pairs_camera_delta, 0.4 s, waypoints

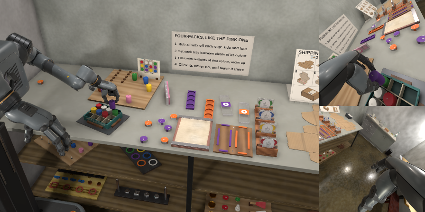R -309 97 850, 3 81 58, 98 9 -17, 96, tips 17 -13 122, 29 106 123, 6 107 125, -18 107 121. L -261 -29 1689, 5 81 59, -91 27 -30, 16, tips 16 -24 124, 25 -69 125, 6 -45 64, -13 -42 56. Base. Camera 1883, -3 -81 -58

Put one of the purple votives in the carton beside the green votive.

R: position x=+0 y=-1 z=+0 | L: position x=-11 y=+34 z=-9 rotation rx=-0.4 ry=+0.4 rz=+0.8 grip=-15 thumb thumb_x=+2 thumb_y=-12 thumb_z=-3 index index_x=-1 index_y=+11 index_z=-3 middle middle_x=+0 middle_y=+0 middle_z=+0 ring ring_x=+0 ring_y=+0 ring_z=+1 | base forward=+0 left=+0 turn_left=+0.0
